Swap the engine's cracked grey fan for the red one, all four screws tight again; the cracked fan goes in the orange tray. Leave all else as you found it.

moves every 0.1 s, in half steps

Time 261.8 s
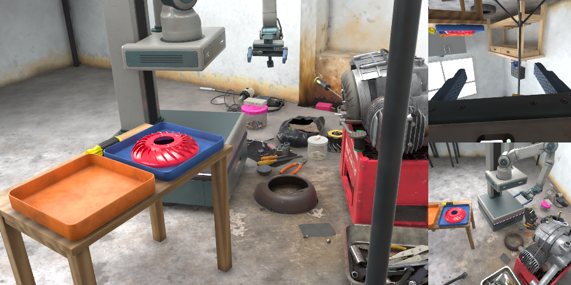C524 R540597642482518403598505483110e543500715

hold
B495500500
B483500500
B466500500
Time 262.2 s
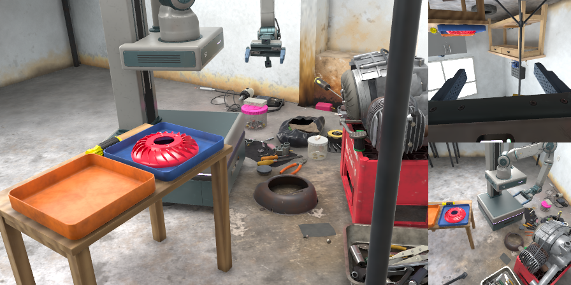C524 R536597643482518403598505483110e541500716

B452500501
B444500501
B443500501
B449500500
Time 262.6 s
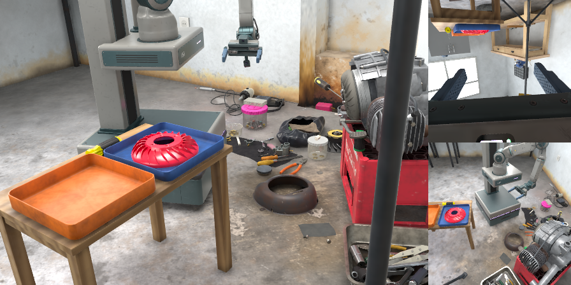C524 R518596649482518403598505483110e521500722

B462500500
B479500500
hold
hold
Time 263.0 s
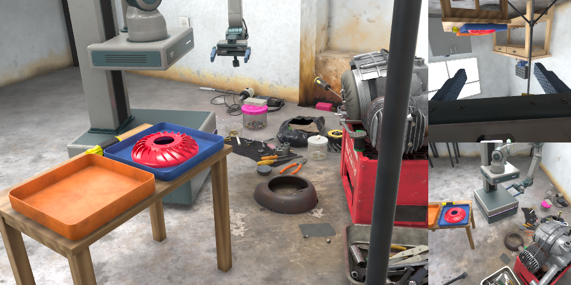C524 R508597651482518403598505483110e510500725

hold
hold
R504502498500498500500
R525508491501488498500
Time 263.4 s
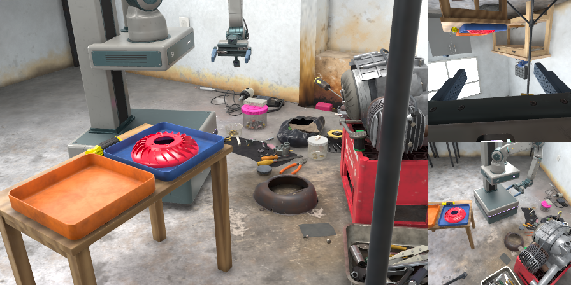C524 R508597651483518403599505484110e511500724

R552518482502474494500
R580532471497456488500
R603544466489442484500
R618550465479428484500
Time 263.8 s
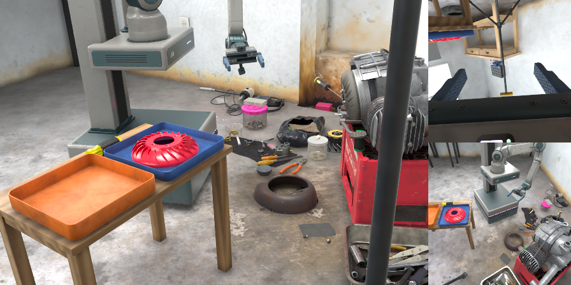C524 R525603645515514402599497515110e511509730

R627550467472420484500
R632544471468416485500
R636536474470414489500
R638526478475410493500
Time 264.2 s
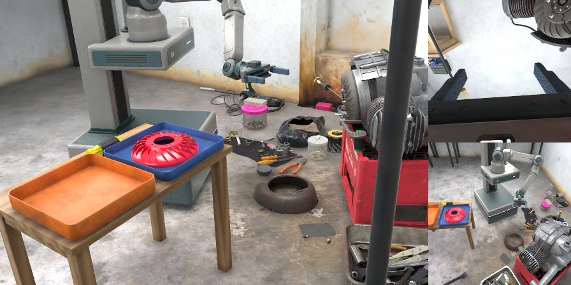C524 R552611639566491425575497566110e511544739

R635520483482408497500
R625510486491414495500
R613504492498424496500e526586408
R596496494499438494500e534546405
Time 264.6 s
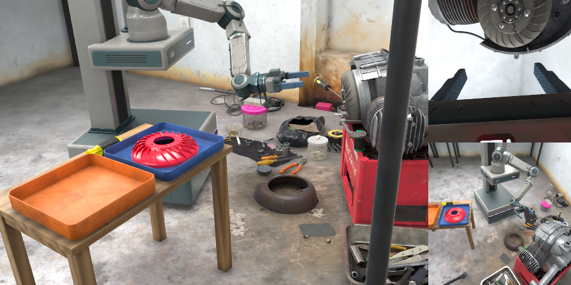C524 R576613637595484472529500596110e513569726

R579490493501454493500e528528418
R561488494499474494500e518514448
R546490496
R528492496
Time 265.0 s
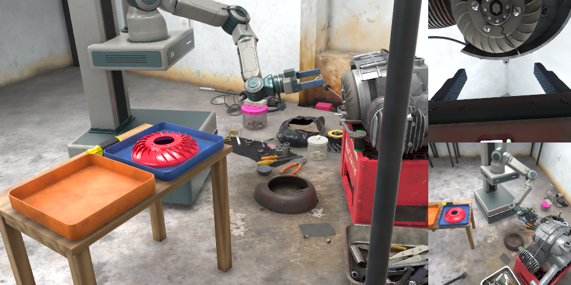C524 R587611636597481487513500599110e517572715

hold
hold
hold
R500504500
R500516500e500514500
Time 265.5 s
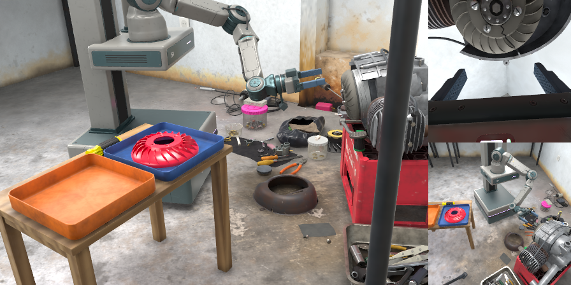C524 R589611635597481487513500599110e517572714

R500532500e500532500
R500546500e499546502
R500554500e498552499
R500554500e500550497
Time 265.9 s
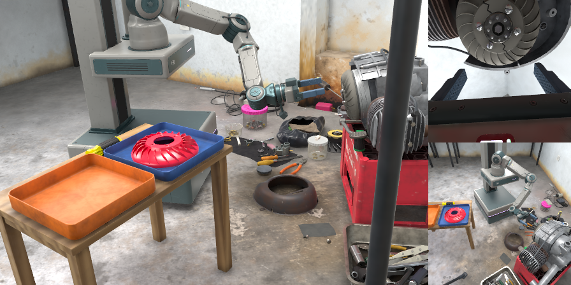C524 R589621635597481487513500599110e517580714

R500550500e498548499
R500542500e500542500
R500542500e500542500
R500542500e500542500
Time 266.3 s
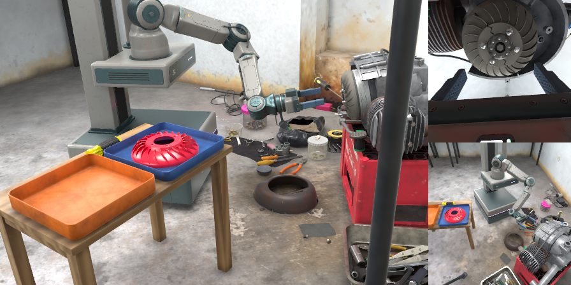C524 R589630635597481487513500599110e517589714

R500540500e499540502
R500534500e500536503
R500524500e502530504
hold
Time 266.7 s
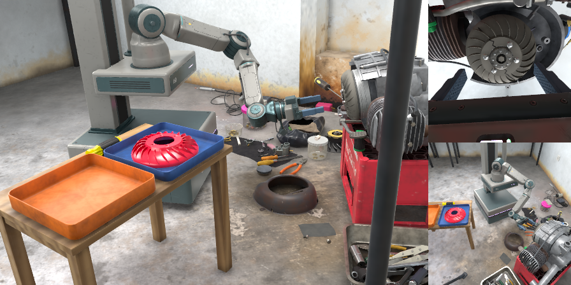C524 R589636635597481487513500599110e517597714

hold
hold
hold
hold
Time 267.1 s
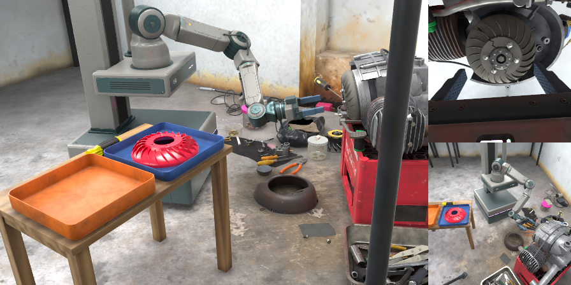C524 R589636635597481487513500599110e517597714

R475506503
R445508508502504501500
R411504507501512498500
R392494505501520496500
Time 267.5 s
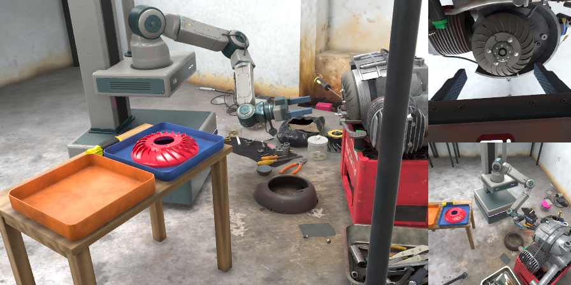C524 R576637636596481482518500598110e516597718

R375484501499534492500
R367474495501546488500
R364468480508564486500
R364466463517578485500
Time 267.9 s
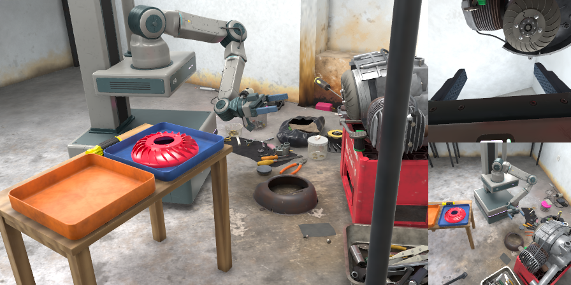C524 R550632634583476449551494586110e514589727

R372466446524586486500
R380468430531588489500
R388468416539590489500
R393464407543588490500
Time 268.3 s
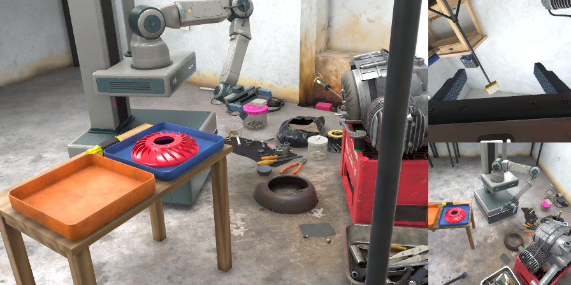C524 R526625620537488408589474539110e521562721

R395462401543584493500
R396458399545580494500
R400452404544576496500
R403448410542570498500
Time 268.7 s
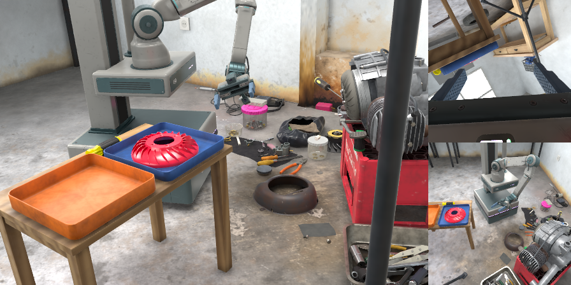C524 R506617601485517403593469480110e523530696

R404444415541560499500
R405438421540552501500
R403432432537542501500
R404428441535532504500
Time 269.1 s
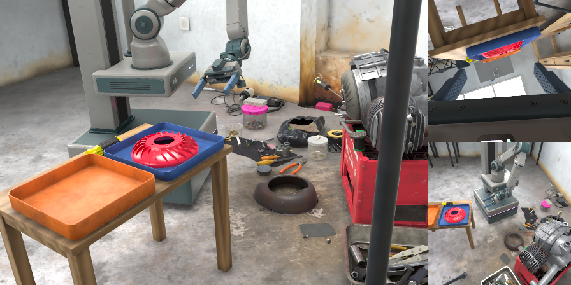C524 R488604585454541421580480443110e509504672

R403424452532520505500
R402420460528510506500
R401418471522498507500
R400418476518490506500
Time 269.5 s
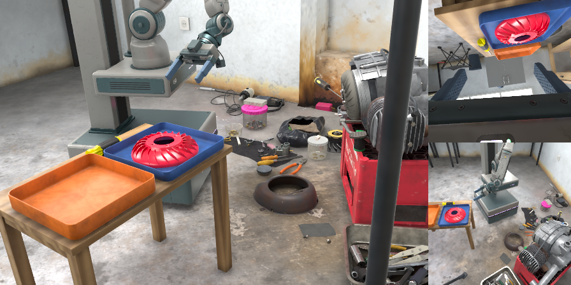C524 R468588578449552432578494437110e487485663

R402424482514484505500
R410432486509480505500
R423444485503482502500
R431452484502486501500
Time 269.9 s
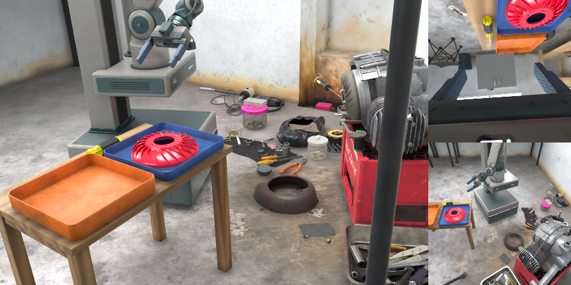C524 R451575574456555429585499447110e462473666

R445464483
R457474487
R477486490499500502500
hold
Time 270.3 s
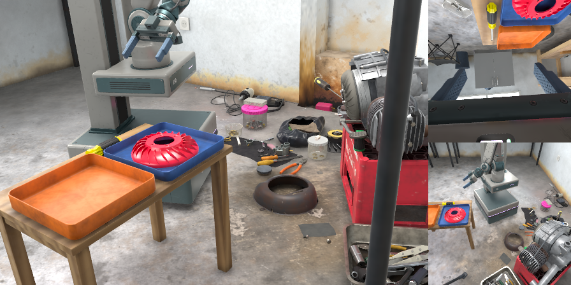C524 R443570572458555428586500449110e452470668

hold
hold
R490520487505500504495
R479544471511498509500
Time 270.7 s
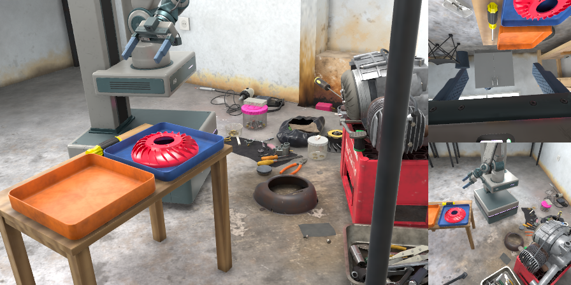C524 R442572570457556429586502449105e453471667

R471570452519492518495
R467582439526486522500
R458590427526484518495
R449590422521492506500
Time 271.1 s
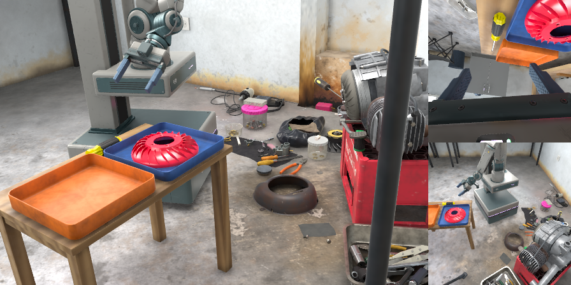C524 R435589557455561435589521459095e472481650

R443588430508510486495
R445584444498528470500
R457578464493536464495
R473574479493532469500
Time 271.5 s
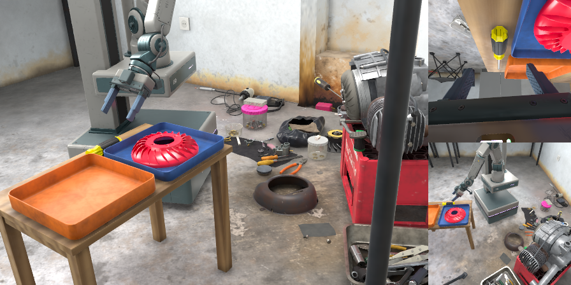C524 R425606547456569443582505443085e471492629

R489564491496518482495
R497550498498506493500
R501526498498500499495
R500510500
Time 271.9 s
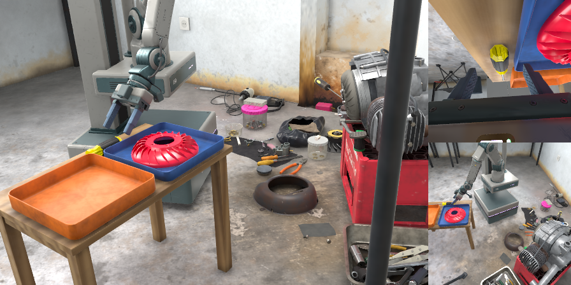C524 R424615546456570444579500439075e467497620

R500500500500500500495
hold
R500498500500500500495
R500498500
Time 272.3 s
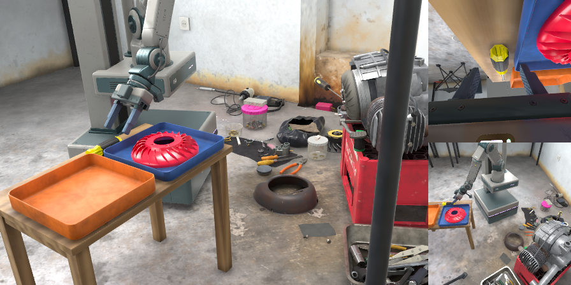C524 R424615546456571444579500439065e467497620

R500500500500500500495
hold
R500500500500500500495
hold
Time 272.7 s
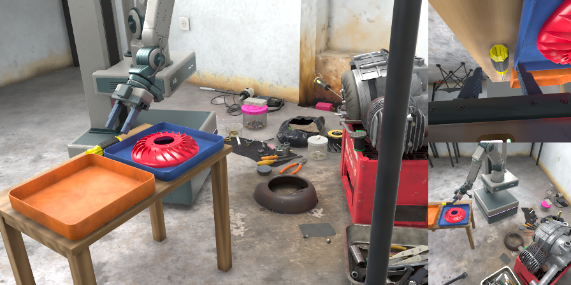C524 R424615546456571444579500439055e467497620

R500500500500500500495
hold
R500500500500500500495
hold
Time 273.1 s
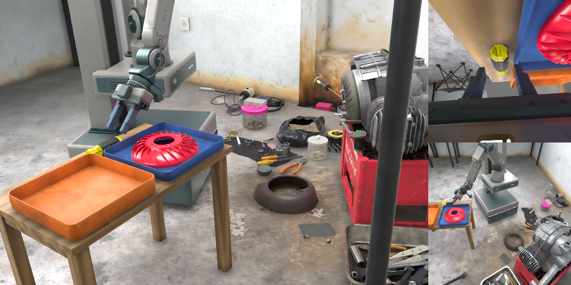C524 R424615546456571444579500438045e467497620

R500498500500500500495
hold
R496502495
R486506482
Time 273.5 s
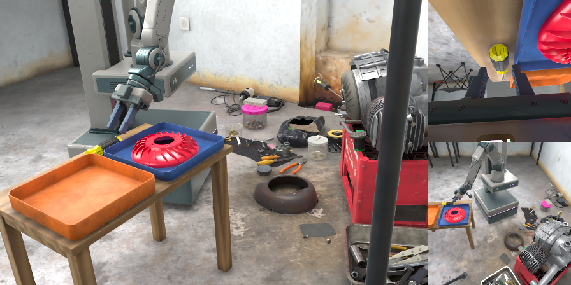C524 R423615546456571444579500439040e467497620

R480512477
R485518483
R493520492498500499497
R500512497498500499497
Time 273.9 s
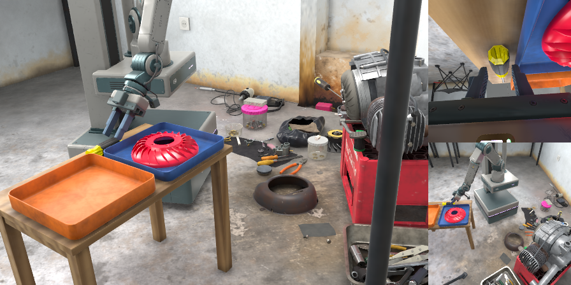C524 R421618543456570444579500438037e464500616

hold
hold
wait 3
R500502500
R500506500
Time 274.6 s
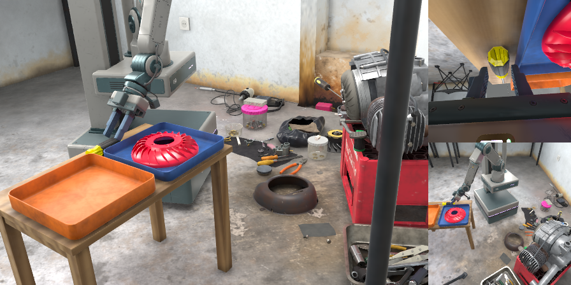C524 R421619543456571444579500438037e464500616

R500510500
R500512500
R498512499
R498512499
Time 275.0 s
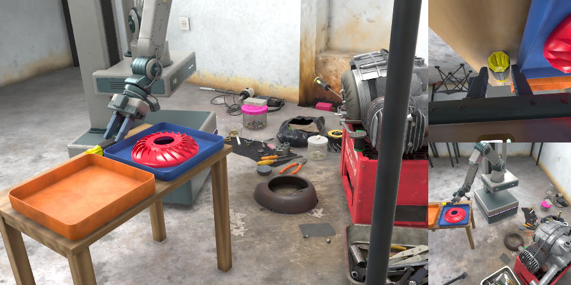C524 R421621542456571444579500438037e463502614

R499510502
R498508503
R496506505
R495506504
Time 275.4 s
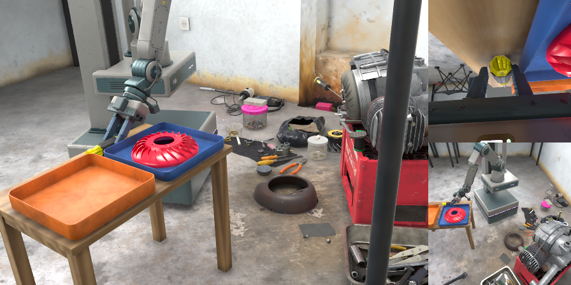C524 R420623543456570444579500438037e462503613

R495504504
R496506502
R499508502
R502510501
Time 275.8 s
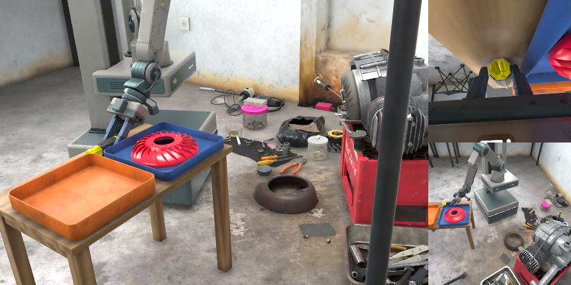C524 R419624543456570444579500438037e461503612

R500510500
R501510498
R501510498
R503510500
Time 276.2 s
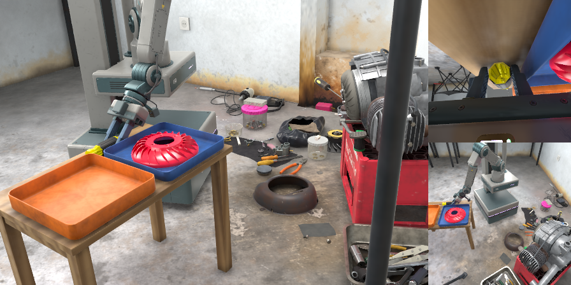C524 R420625543456570444579500438037e462505611

R500500500
hold
R500500500
hold
R500500500
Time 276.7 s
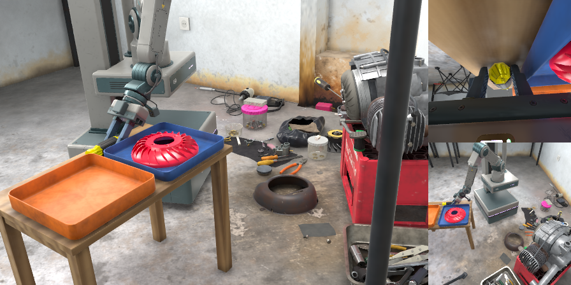C524 R420625543456570444579500438037e462504611

hold
R500500500500500500495
R503500500
R501500498501500498495
hold
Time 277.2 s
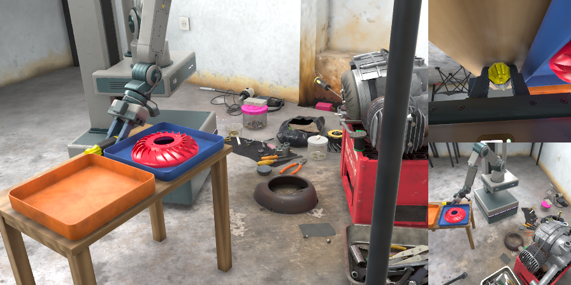C524 R420625543456571444579500438031e462504611

R500498500500500500495
hold
hold
hold
hold
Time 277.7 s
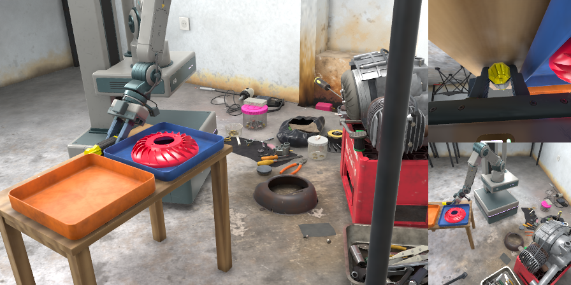C524 R420625543456571445579500438031e462504611

R500474500
R502446501498504499500
R512422517490522490500
R526422538483542479500
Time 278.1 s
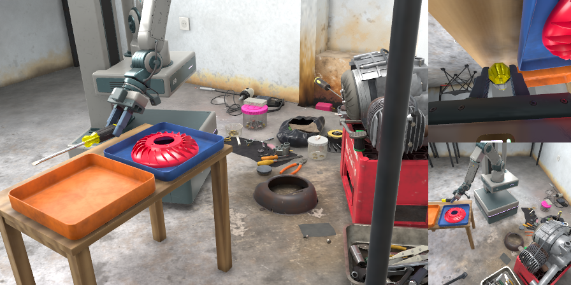C524 R421614545455571446572494431031e464498618

R551438568473558469500
R571462588467566464500
R585480602465568463500
R590486603464570465500
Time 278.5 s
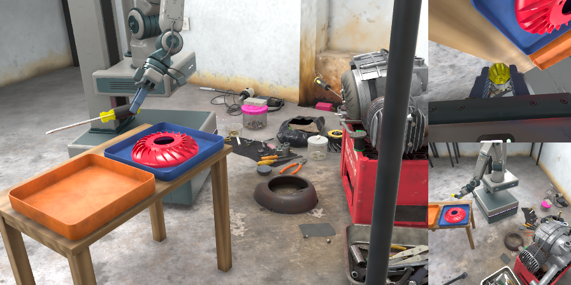C524 R436607562450572451531463413031e471489633

R595486599463570466500
R599486594462572468500
R606488585459572468500
R614490576457572467500
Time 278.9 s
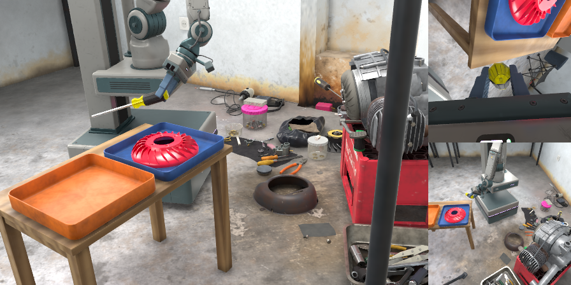C524 R456604580444572458478439424031e476485646

R621496559456572466500
R626502543453572463500
R629516527452570458500
R625526511454568452500
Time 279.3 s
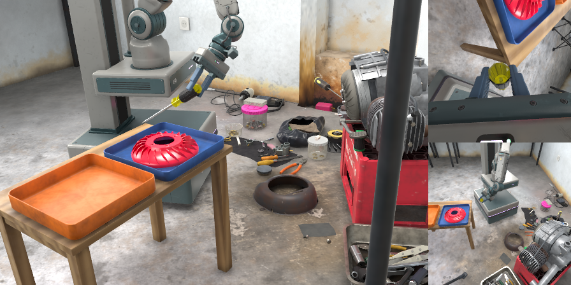C524 R481605589446575463431435468031e485487653

R615540498460564444500
R606552494465562437500
R591564500472560432500
R579572506480560428500
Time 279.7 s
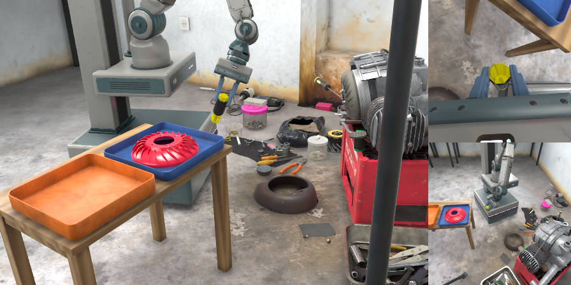C524 R501616588466587465406469516031e493493653

R567578522489558426500
R559580535499558423500
R551582555507556422500
R546580568515554423500
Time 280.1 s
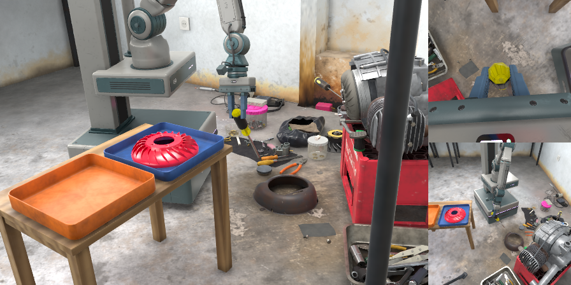C524 R513632596502596472417517553031e494496649

R544576587522552423500
R542570599527550422500e446540377
R544564610535546423500e446568361
R548558621540544422500e453604355
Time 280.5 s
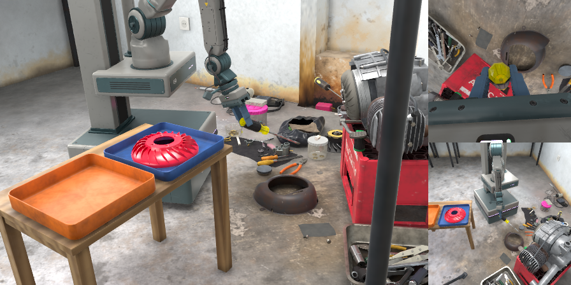C524 R521646616543589482455538581031e486504627

R556550624546542424500e462640359
R561542621551540428500e471670374
R567530606551542438500e479674403
R573520585549544447500e487662432
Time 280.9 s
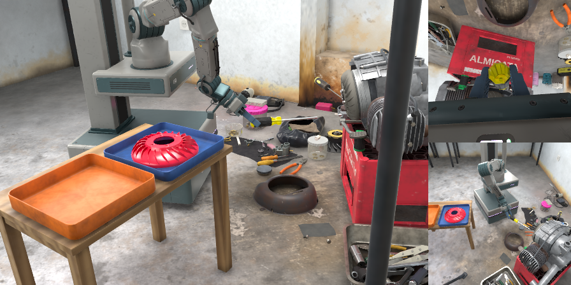C524 R533654638574566490497519598031e481533604

R578508553539538462500
R576498523531526476500
R566490503518514486500
R551490496
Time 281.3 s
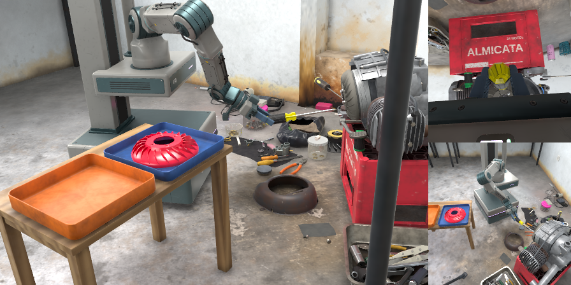C524 R547654642582557488515500599031e481549599

R530492498
R511496499500500500500
R500498500
hold
hold
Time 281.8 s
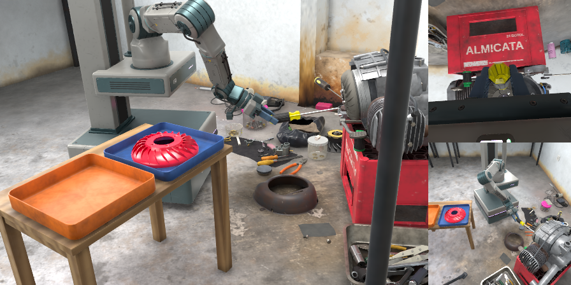C524 R549653642582557488515500599031e482549600

R499500502
R498502503
R500504503
R504502501
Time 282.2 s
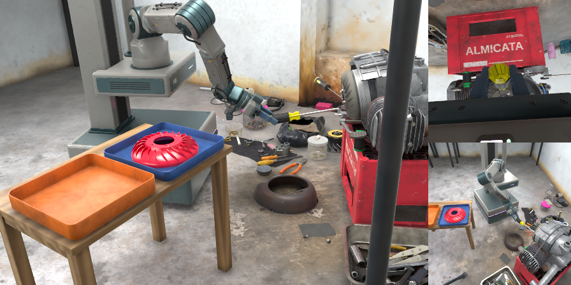C524 R549654642582557488515500599031e482549600

R508498499
R508496499
R510496497
R508496499
